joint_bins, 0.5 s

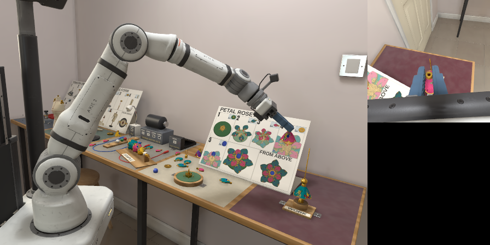R joints -19 24 88 -56 36 -104, 753 121 280, 76 -26 -60, -33 -94 -1, 12. Torso joints 352. Base. Camera 385 -695 475, 3 97 -23, 100 -2 5

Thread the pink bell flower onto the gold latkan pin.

129 131 122 131 129 123 19 128 128 128 128
